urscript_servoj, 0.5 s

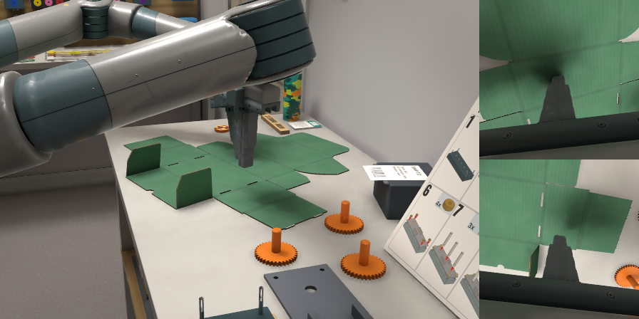R joints 109 25 -105 96 -71 79 -121, 607 -79 89, -2 5 -100, 15 -99 -5, 0. L joints 102 28 -111 79 113 -65 53, 716 129 16, 4 -26 -97, 15 -95 26, 0. Torso joints 529. Base. Camera 63 -997 501, 47 81 -36, 87 -50 1
servoj([1.9078, 0.4296, -1.8379, 1.6769, -1.2460, 1.3832, -2.1178]) # right
rq_move(255) # right
servoj([1.7756, 0.4946, -1.9300, 1.3759, 1.9647, -1.1420, 0.9269]) # left
rq_move(255) # left
set_torso([0.529])
set_base([0.000, 0.000, 0.0000])

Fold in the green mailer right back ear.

servoj([1.7898, 0.2710, -1.8828, 1.1770, -1.2790, 1.4233, -2.4459]) # right
servoj([1.7680, 0.4940, -1.9339, 1.3757, 1.9572, -1.1313, 0.9278]) # left
set_torso([0.527])
set_base([0.000, 0.000, 0.0005])
